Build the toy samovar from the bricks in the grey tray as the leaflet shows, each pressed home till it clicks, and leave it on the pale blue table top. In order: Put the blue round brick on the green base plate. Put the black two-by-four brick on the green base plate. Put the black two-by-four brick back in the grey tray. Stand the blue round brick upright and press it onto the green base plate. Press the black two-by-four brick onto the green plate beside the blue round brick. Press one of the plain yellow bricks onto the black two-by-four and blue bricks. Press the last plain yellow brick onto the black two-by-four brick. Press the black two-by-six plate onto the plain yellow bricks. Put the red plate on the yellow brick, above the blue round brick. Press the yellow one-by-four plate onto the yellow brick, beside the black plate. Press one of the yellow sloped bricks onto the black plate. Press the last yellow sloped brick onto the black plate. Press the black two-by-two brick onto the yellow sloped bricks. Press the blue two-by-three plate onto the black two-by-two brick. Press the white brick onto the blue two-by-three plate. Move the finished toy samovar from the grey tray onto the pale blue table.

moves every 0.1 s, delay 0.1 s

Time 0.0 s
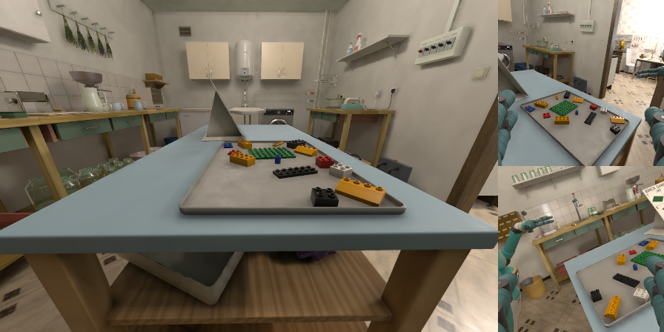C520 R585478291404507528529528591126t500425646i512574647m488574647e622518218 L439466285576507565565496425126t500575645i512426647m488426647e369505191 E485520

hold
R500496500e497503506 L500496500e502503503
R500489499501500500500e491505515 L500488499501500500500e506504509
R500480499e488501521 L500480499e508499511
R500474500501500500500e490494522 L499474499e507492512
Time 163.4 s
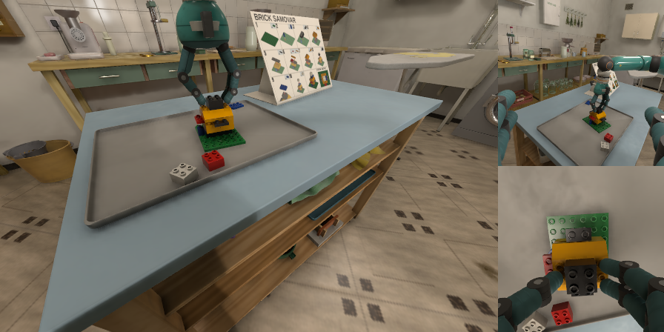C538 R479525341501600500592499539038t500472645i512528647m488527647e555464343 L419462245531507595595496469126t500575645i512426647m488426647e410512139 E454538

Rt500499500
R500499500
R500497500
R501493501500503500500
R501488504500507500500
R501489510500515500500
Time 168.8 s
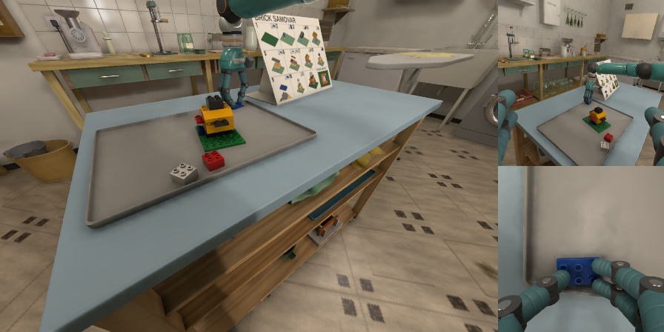C538 R486543394498600500429499430022t500480646i512519647m488519647e541474342 L419462245531507595595496469126t500575645i512426647m488426647e410512139 E454538

R496471474500484500500
R495473461500476499500
R494477454499472499500t500520492i500485495m500485495
R493479451499470499500t500522491i500483494m500483494
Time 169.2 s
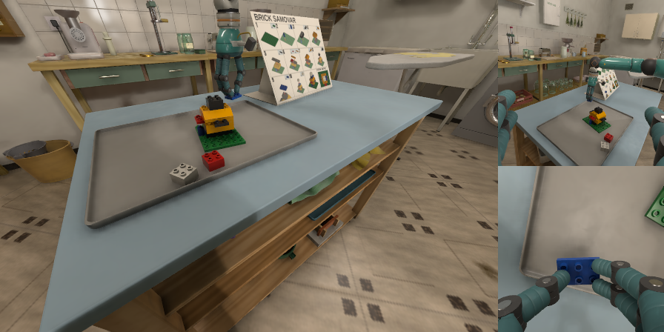C538 R485531384499600500446500416022t500480646i512519647m488519647e549468343 L419462245531507595595496469126t500575645i512426647m488426647e410512139 E454538

R493479450499469500500t500524489i500482493m500482493
R493480449499468500500t500525488i500481492m500481492
R493480449499469499500
R493480450499469499500e501488500
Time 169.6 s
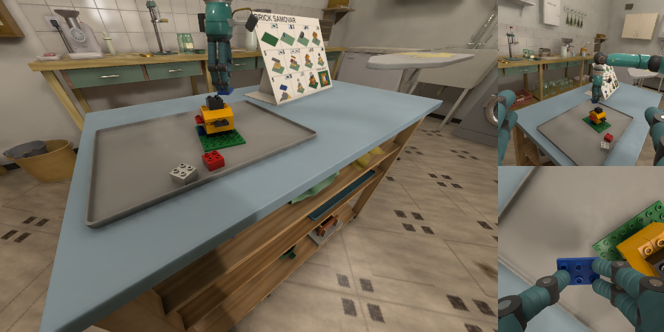C538 R482522362499600500489500401022t500480646i512519647m488519647e556463343 L419462245531507595595496469126t500575645i512426647m488426647e410512139 E454538

R493481452499470500500
R495489460499475500500
R497502474499483499500
R498508486499491500500t500523490i500483493m500483493
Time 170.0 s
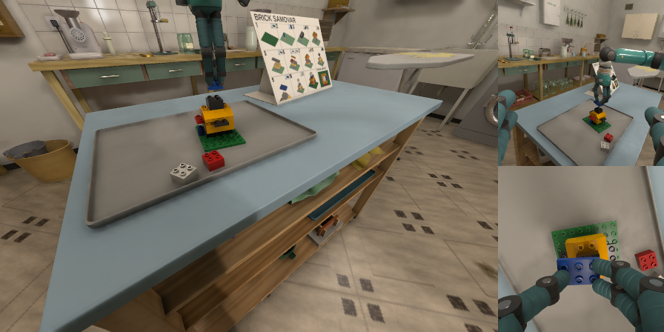C538 R480515342499600501532501405022t500480646i512519647m488519647e556459343 L419462245531507595595496469126t500575645i512426647m488426647e410512139 E454538

Rt500519493i500486495m500486495
hold
R500500500
Rt500519492
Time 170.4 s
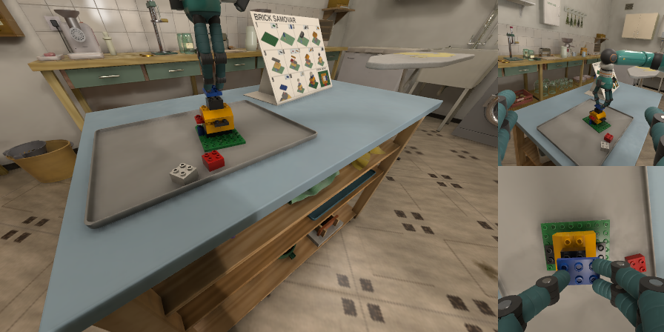C538 R480516339499600500539500408022t500480646i512519647m488519647e556461343 L419462245531507595595496469126t500575645i512426647m488426647e410512139 E454538

R501502500499499500500
R503504501498498501500
R504506501498499502500
R502507501
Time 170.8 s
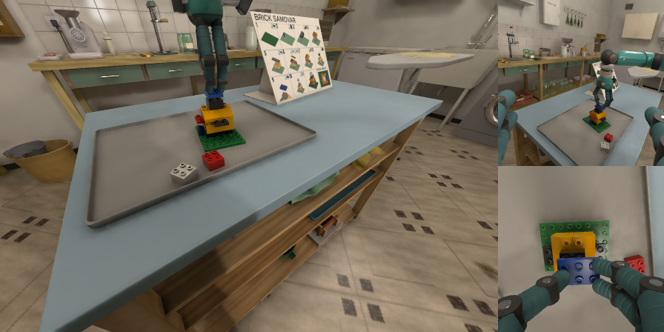C538 R480518339498600498541499409022t500480646i512519647m488519647e557461343 L419462245531507595595496469126t500575645i512426647m488426647e410512139 E454538

R500505500
hold
Rt500521491i500484494m500484494
Rt500523490i500482493m500482493
Rt500525488i500481492m500481492
R500504500
R500508500
